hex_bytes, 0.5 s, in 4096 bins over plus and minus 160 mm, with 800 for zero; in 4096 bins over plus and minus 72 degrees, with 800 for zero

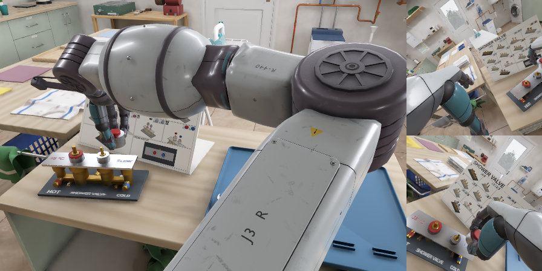R -228 393 655, 0 100 0, 10 0 99, 32, tips 21 32 153, 34 83 155, 9 85 154. L -562 232 647, 0 100 0, -22 0 -98, 119, tips 21 14 152, 30 -130 154, 6 -130 154. Camera 547, 0 51 86, 100 1 0

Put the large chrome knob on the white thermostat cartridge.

CB37A57E67FC80B7F3DAD7F37B482680E83480F80982C814800801800800800800000800800800800800800800800800
